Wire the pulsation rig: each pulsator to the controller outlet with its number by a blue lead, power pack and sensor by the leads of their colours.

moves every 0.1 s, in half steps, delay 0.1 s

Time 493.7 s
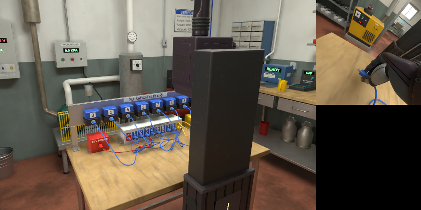C516 R576623549513599509548502412008t514527605i517549606m503547606r490542602l477542592e603535566

R417470496505428504500e385480547
R418470496503428503500t500518494i500489496m501494497e369468542
R418470496503426503500t500516495i500490496e366464530
R420470497503428503500t500519494i499488496m500493497r500498499l500499500e373464515
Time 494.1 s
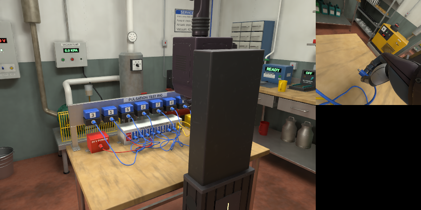C516 R556616548501599517589507455009t514527605i518549606m504547606r490542602l477542592e577529575

R421470495502428505500t500521493i499488496e369456503
R422472498500428504500t501523492i499487495m500492497e374450492
R419470499500428504500t500521493i500487495e383446483
R420472497499430506500t500519494i500488496m500493497e409460479
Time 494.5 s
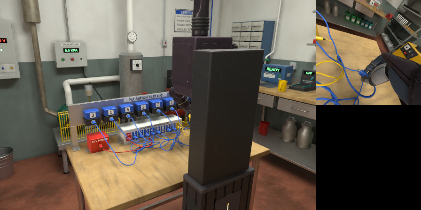C516 R541611548490598515600510500008t514527605i518549606m503547606r490541602l477541592e551519573

R426480500499432506500t500518494i500489496e433472479
R433496503500440504500l500499500e449490482
R445528506498454504500
R459556508498468504500e481550489
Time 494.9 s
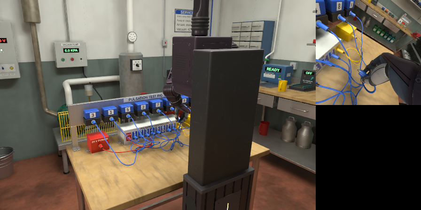C516 R527611549482598508590513542008t514526606i519548606m503546606r490541602l477540592e539517569

R473582512499484502500t500519494e489568491
R484596517t500521493i498488496m501493497e500586489
R486588522502498501500t501523491i498487495m501492496e515584491
R487570525t501524491e523570493
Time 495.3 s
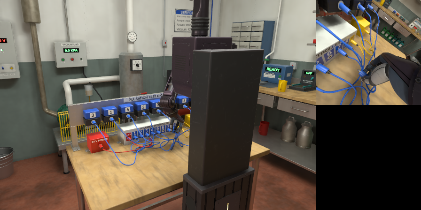C516 R522629553481598507586514549008t514526606i518548606m503546606r490541602l477540592e539533567

R485544524e524550495
R488522521
R491508516t500521493i500488496m501493497
R492502508t500518494i500489496
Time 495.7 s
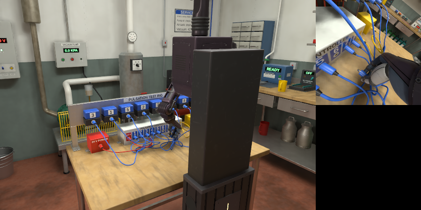C516 R519636558481598507586514549008t514527606i518548606m503546606r490541602l477540592e542540566

hold
hold
hold
hold
R498500504
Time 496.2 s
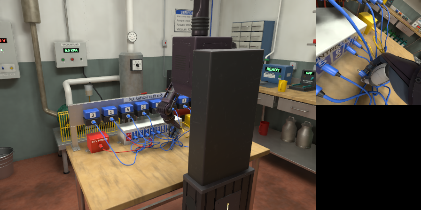C516 R519636558480598507586514549008t514526606i518548606m503546606r490541602l477540592e542540566

R494500513502496501500
R486500527504492502500e507500503
R481500538505488502500e517506506
R481500542505486502500e515504505
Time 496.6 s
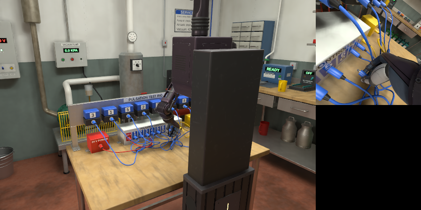C516 R517636563479597508583514553008t514526606i518548606m503546606r490541602l477540592e543540567

R481500542505486502500e514502504
R482498536505490504500t500521493i499488496e516508503
R485500528503494503500t500522492e514508502
R488500521t501524491i498487495m501492496
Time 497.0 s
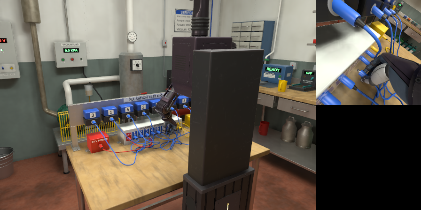C516 R513636571476597509579514560008t514526606i519548607m503546606r490541602l477540592e546541568

R492500514
R492498508t500522493m500493497
R496498505t500519494i500490496
Rt501521493i500489496
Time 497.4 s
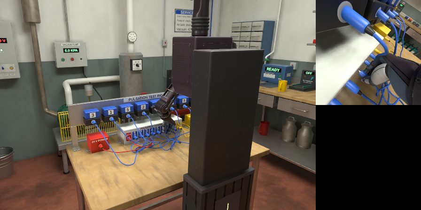C516 R512636573476597509579514560008t513526606i517548606m503546606r490541602l477540592e546541568

R497500503t501523492i500488495m501492497
Rt502525491i499487495
Rm501492496
Rt502529489i498485494m501491496r500498499
